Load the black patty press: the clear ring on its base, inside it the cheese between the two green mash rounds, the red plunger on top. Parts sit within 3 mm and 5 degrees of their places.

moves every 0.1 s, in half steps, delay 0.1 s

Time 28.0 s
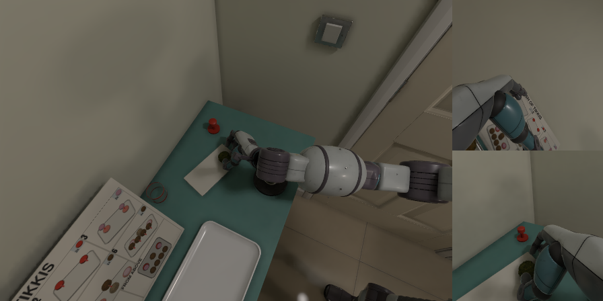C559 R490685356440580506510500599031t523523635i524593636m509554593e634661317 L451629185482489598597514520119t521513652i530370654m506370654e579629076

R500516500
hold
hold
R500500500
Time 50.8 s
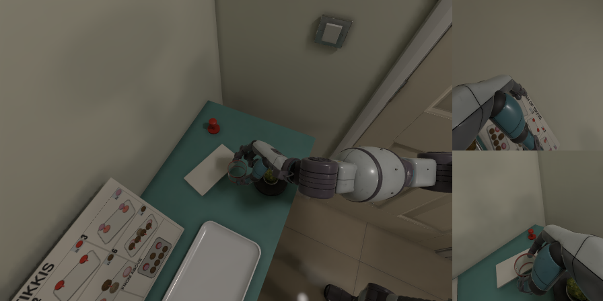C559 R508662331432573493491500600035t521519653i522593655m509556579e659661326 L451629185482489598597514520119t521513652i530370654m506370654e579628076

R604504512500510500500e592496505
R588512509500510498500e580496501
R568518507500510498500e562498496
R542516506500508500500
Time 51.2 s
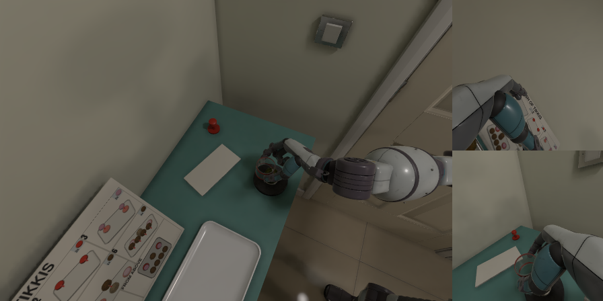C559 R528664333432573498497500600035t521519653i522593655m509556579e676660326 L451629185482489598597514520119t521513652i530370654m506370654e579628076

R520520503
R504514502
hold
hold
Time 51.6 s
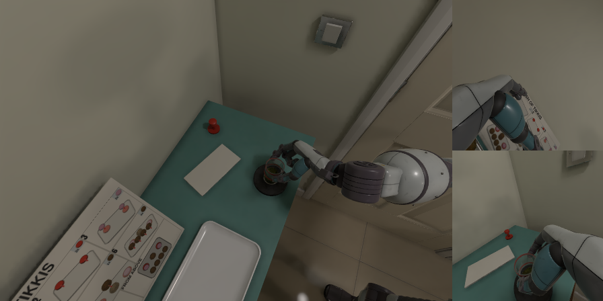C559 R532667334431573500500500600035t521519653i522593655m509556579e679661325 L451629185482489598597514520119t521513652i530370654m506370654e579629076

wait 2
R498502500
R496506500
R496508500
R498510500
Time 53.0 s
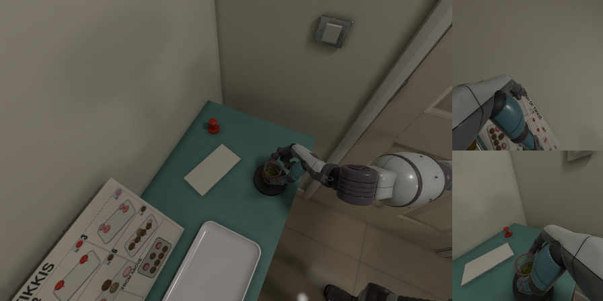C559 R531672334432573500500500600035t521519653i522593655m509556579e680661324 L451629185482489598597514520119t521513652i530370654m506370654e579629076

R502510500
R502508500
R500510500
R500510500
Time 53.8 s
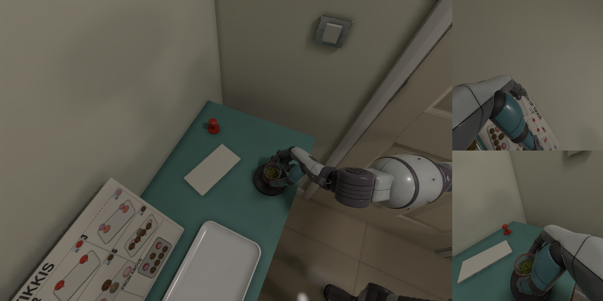C559 R532676334432573500500500600035t521519653i522593655m509556579e681662323 L451629185482489598597514520119t521513652i530370654m506370654e579629076

R500510500
R500510500
R500510500
R500512500
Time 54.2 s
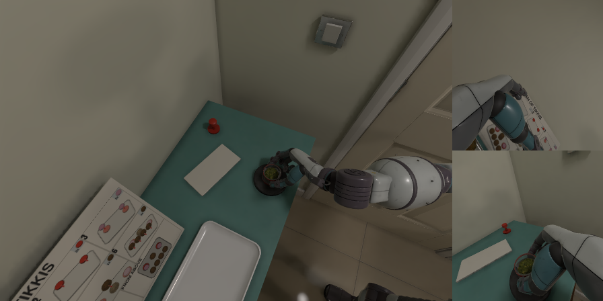C559 R532678334431573500500500600035t521519653i522593655m509556579e681662322 L451629185482489598597514520119t521513652i530370654m506370654e579629076

R500512500
R500500500
hold
hold
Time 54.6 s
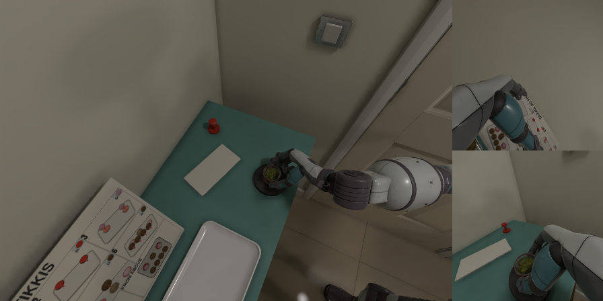C559 R532679334431573500500500600035t522519653i522592654m509556579e681663321 L451629185482489598597514520119t521513652i530370654m506370654e579629076

R500500500
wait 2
Rt501512499
Rt501506500i501495500
Rt499500500i500501500
Rt500499500
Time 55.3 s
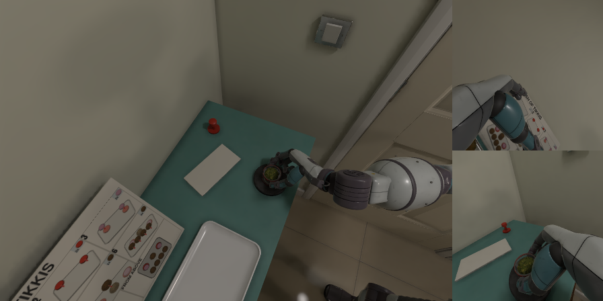C559 R532679334431573500500500600037t522518653i522594655m509556579e681663321 L451629185482489598597514520119t521513652i530370654m506370654e579629076

hold
Rt500499500i500501500
Rt500499500
Rt500495500i500506500m500500501
Rt500492500i500510500m500499507
Rt500492500i500511500m500500507
Rt500496500m500500507
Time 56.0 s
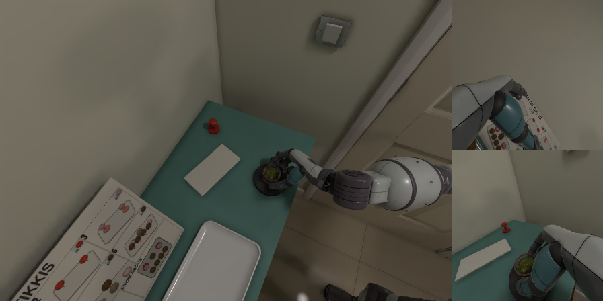C559 R532679334432573500500500600047t522511653i522602655m509555583e681663321 L451629185482489598597514520119t521513652i530370654m506370654e579629076

Ri500503500m500500507
Rt500501500m500499506
R500490500m500499505
R500472500m500500502
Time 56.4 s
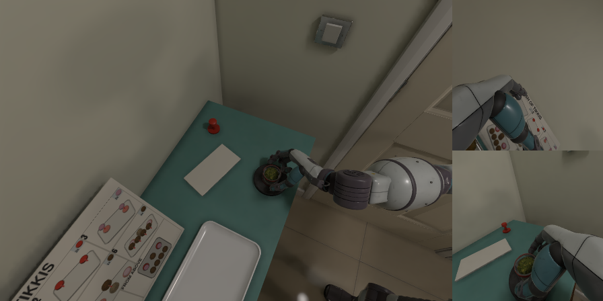C559 R532679334432573500500500600051t522509653i522607655m509554591e681663321 L451629185482489598597514520119t521513652i530370654m506370654e579629076

R494454508500502500500
R481444519500504498500e463494517
R462448541500506498500e445492522
R446462560500508500500e435490524
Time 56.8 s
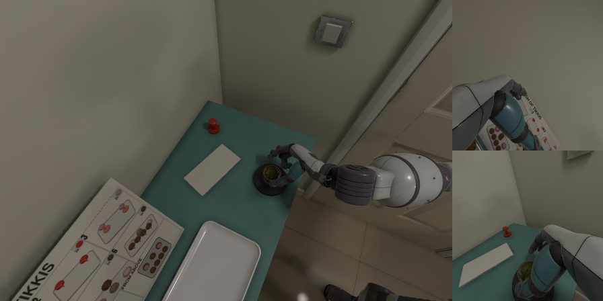C559 R529669336432573501502500600051t522509653i522607655m509554593e675661324 L451629185482489598597514520119t521513652i530370654m506370654e579629076

R435480572500508500500e431492519
R433490576500508500500e429492515
R433496578500508500500e431490513
R433498578502508500500e432488511
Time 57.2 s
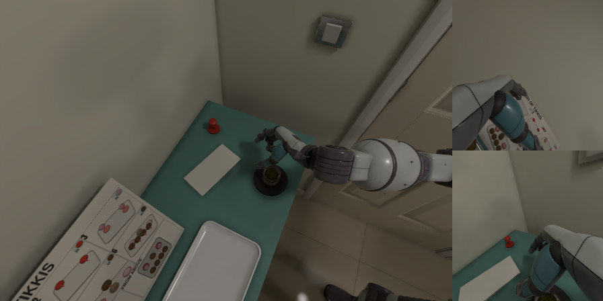C559 R516666351432573505508500600051t522509653i522607655m509554593e660660328 L451629185482489598597514520119t521513652i530370654m506370654e579629076

R431498577502508500500e430486511
R431500575500508500500e428484509
R433500578500508500500e428480509
R433498578502508502500e428478507
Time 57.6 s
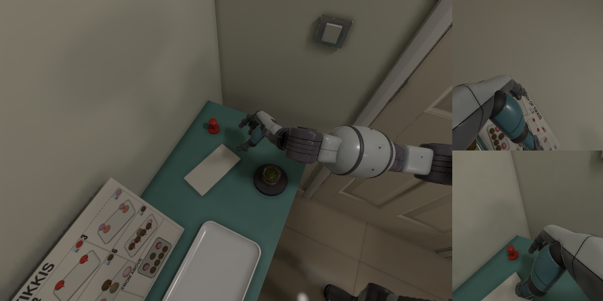C559 R502666367433574508513501599051t522509653i522607655m509554593e645656330 L451629185482489598597514520119t521513652i530370654m506370654e579629076

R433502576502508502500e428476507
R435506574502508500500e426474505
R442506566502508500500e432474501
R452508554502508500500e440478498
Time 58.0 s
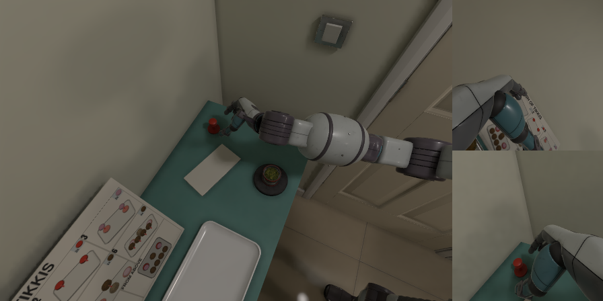C559 R488666383433574512518500598051t522509653i522607655m509554593e630650331 L451629185482489598597514520119t521513652i530370654m506370654e579629076

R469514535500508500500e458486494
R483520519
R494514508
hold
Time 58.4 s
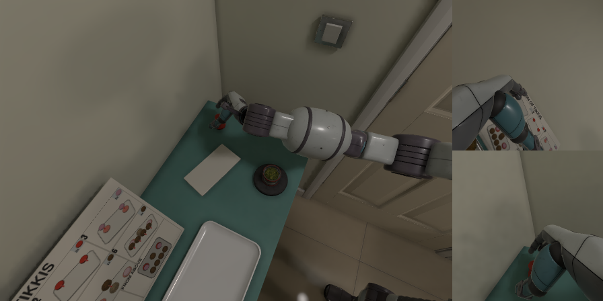C559 R482669390434574514522500598051t522509653i522607655m509554593e624648331 L450629185482489598597514520119t521513652i530370654m506370654e579629076

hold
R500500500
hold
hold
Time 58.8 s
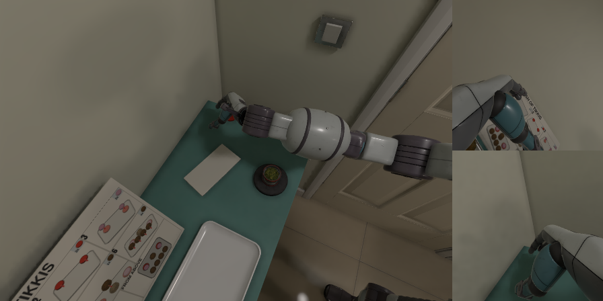C559 R482669390434573515522500598051t522509653i522607655m509554593e624649330 L451629185482489598597514520119t521513652i530370654m506370654e579629076

R508500506
R517500517500504500500
R533500529500506500500
R543500538500506500500
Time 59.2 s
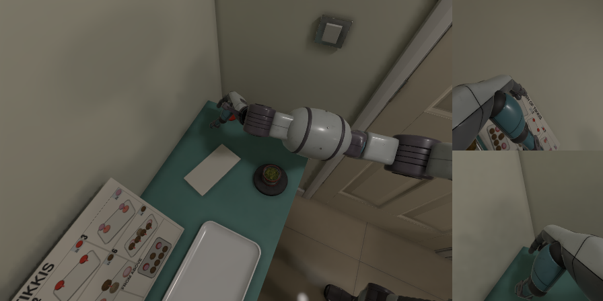C559 R484669392434573516523500597051t522509653i522607655m509554593e626649331 L451629185482489598597514520119t521513652i530370654m506370654e579629076

R548500544500506500500e535498521
R544498544500506500500e533496521
R537500535500506500500e525498515
R529502525500506500500
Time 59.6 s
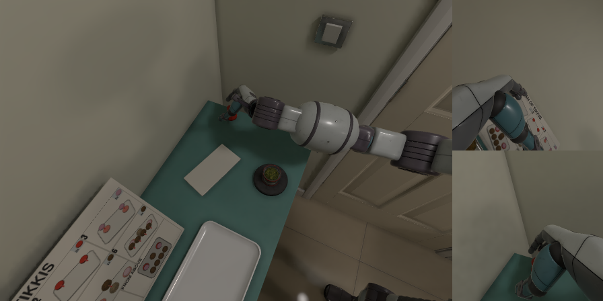C559 R494669401435573519527500596051t522509653i522607655m509554593e633649335 L451629185482489598597514520119t521513652i530370654m506370654e579629076

R516500513
R506498506
R500500502500502500500
hold
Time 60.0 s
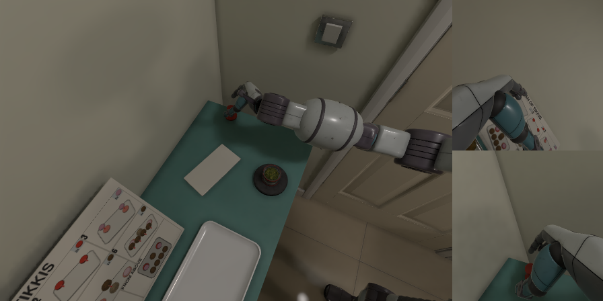C559 R497669403435573520530500596051t522509653i522607655m509554593e634649335 L451629185482489598597514520119t521513652i530370654m506370654e579629076

hold
R502506504t500504500i500496500
R502514512t500507500i500493500
R503526516t500504500i499500500
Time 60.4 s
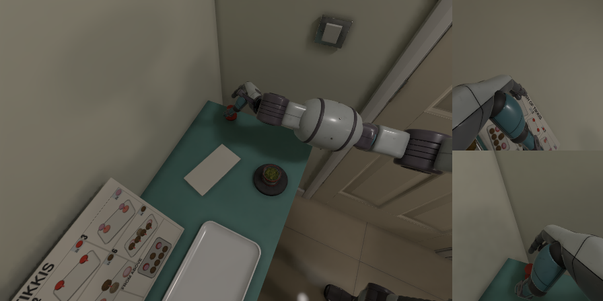C559 R497670404435573520530500595048t522511653i522605655m509554593e634649335 L451629185482489598597514520119t521513652i530370654m506370654e579629076

R501532518t499503500i500496500
R502534512t499500500i500498500
R502528506t499503500i500495500
R502522500t500504500i500496500
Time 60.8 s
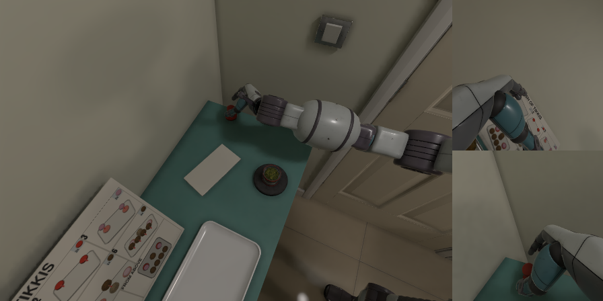C559 R497676407435573520530500595042t521515654i521600655m509554593e634650334 L451629185482489598597514520119t521513652i530370654m506370654e579629076

R500518500
Rt501503500i501496500
Rt500499500i500499500
Rt500500499i500501500
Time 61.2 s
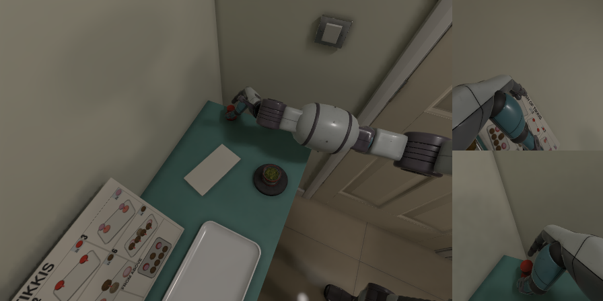C559 R497679407435573520530500595036t521519653i522596655m509554593e634650334 L451629185482489598597514520119t521513652i530370654m506370654e579629076

R502502498t500501500i500501500
Rt500501500i500499500
R500500500t500503500i500495500
Rt500505500e502494506
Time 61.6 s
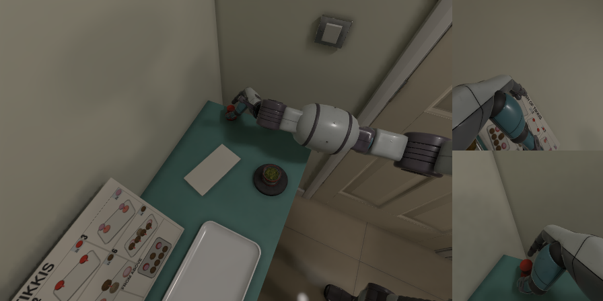C559 R497679407435573521530500595035t521519653i522595655m509554593e634650333 L451629185482489598597514520119t521513652i530370654m506370654e579629076

Ri500495500
Rt500504500i501495500
Rt500504500i501495500
Rt500504500i501495500
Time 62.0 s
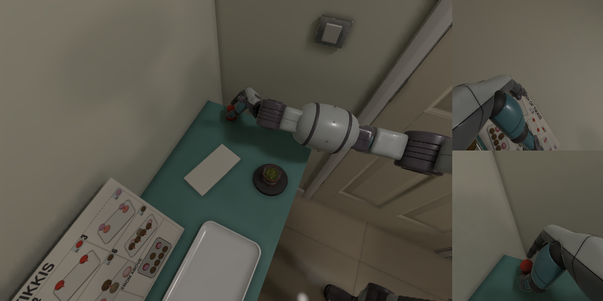C559 R497679407435573520530500595026t521525653i522589655m509554593e634650334 L451629185482489598597514520119t521513652i530370654m506370654e579629076

Rt500504500i500495500
R500500500t500504500i500495500
Rt500504500i500495500
Rt500504500i501495500
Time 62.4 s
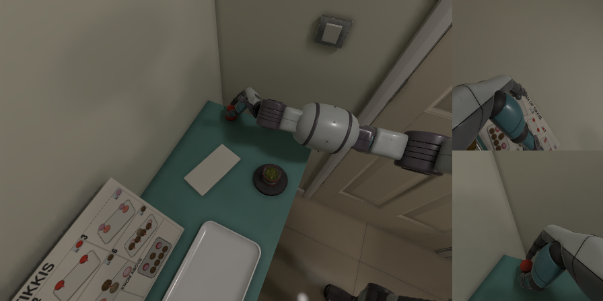C559 R497679407435573520530500595019t522529653i523583655m509554593e634650334 L451629185482489598597514520119t521513652i530370654m506370654e579629076

Rt500505500i501495500
Rt500505500i501495500
Rt500504499i500495499
Rt500511497i501489496m500500497
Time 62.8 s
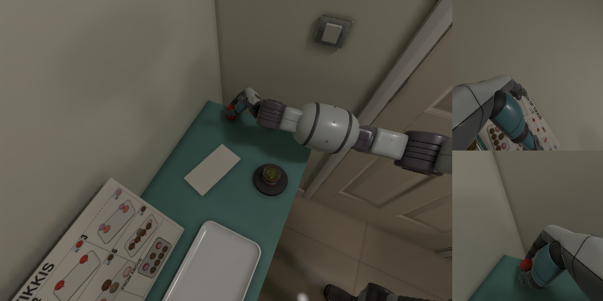C559 R497679407435573520530500595015t522532654i523580655m509554593e634650334 L451629185482489598597514520119t521513652i530370654m506370654e579629076

Rt501518495i502482494m500499496
Rt502519495i503483494
R500486500t502519495i503482495m500500496
R500468500m500500496
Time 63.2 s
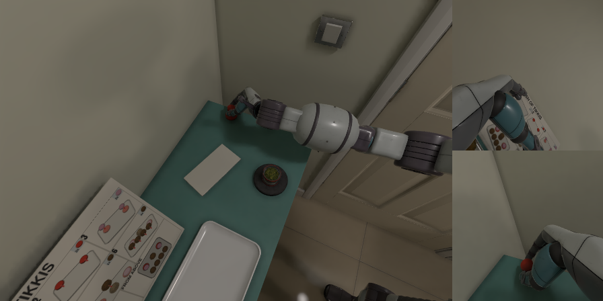C559 R497679407435573520530500595013t521533653i524579654m509554588e634650334 L451629185482489598597514520119t521513652i530370654m506370654e579629076

R502444498500498500500m500500496
R504430490m500500496
R515424471500496500500e521492517
R526428445500494500500m500500496e536500513
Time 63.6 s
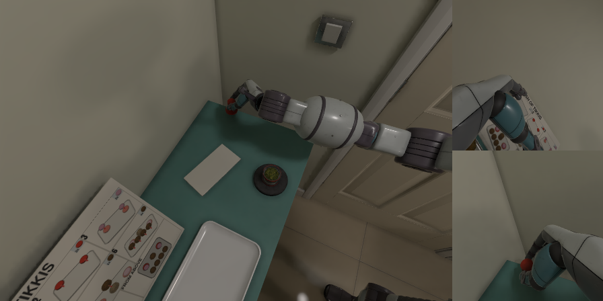C559 R499665404435573520529500596013t521533653i524579655m509554583e636648337 L451629185482489598597514520119t521513652i530370654m506370654e579629076

R537448423500492498500e546512504
R541472407500492498500m500501497e550522492
R544488402500492500500e555526486
R546496400498492500500e555526482
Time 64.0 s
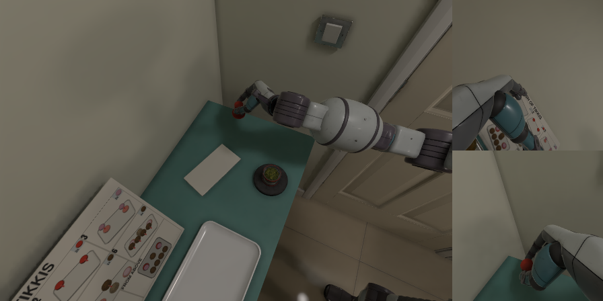C559 R507658387434573517524499597013t521533653i524579655m509555579e646652336 L451629185482489598597514520119t521513652i530370654m506370654e579629076

R546500398498492500500e553526480
R546502398e549524478
R546504398500494498500
R546502400500492498500
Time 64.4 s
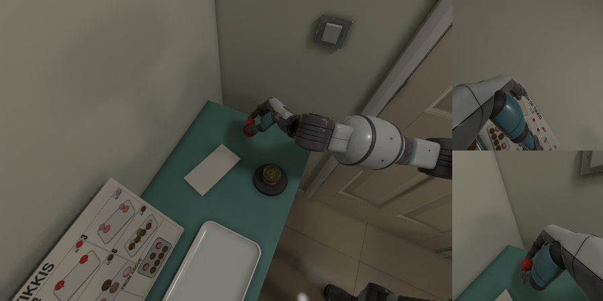C559 R517657366433573514520499598013t521533653i524579655m509555579e657657331 L451629185482489598597514520119t521513652i530370654m506370654e579629076

R546502400498492500500e545520476
R546502400498492500500e543518476
R544506406e539516475
R541510411500494498500e535516475
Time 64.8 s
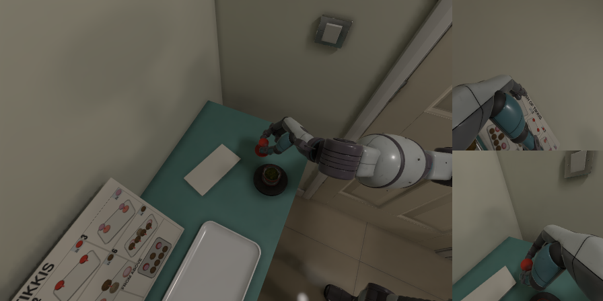C559 R526658346433573511515500599013t521533653i524579655m509555579e665661326 L451629185482489598597514520119t521513652i530370654m506370654e579629076

R533514427500492500500
R524520445498492500500
R513520468
R507518486
